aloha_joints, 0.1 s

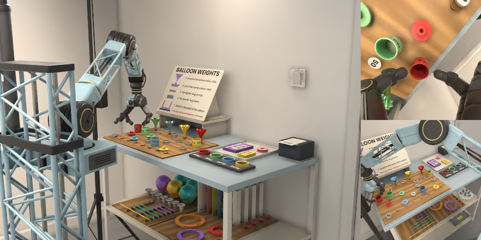R joints -15 54 19 67 -17 62 -71, 827 348 55, 0 0 -100, -26 96 0, 55, tips 0 -40 164, 30 123 159, 0 38 165, -30 123 159. Torso joints 452. Camera -1037 -1295 584, 79 57 -20, 58 -81 -1
[-0.254, 0.935, 0.324, 1.177, -0.291, 1.076, -1.246, 0.36, 0.000, -0.040, 0.164, 0.030, 0.123, 0.159, 0.000, 0.038, 0.165, -0.030, 0.123, 0.159, 0.452]

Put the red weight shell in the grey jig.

[-0.260, 0.949, 0.315, 1.183, -0.301, 1.053, -1.238, 0.36, 0.000, -0.040, 0.163, 0.030, 0.125, 0.157, 0.000, 0.038, 0.165, -0.030, 0.125, 0.157, 0.452]
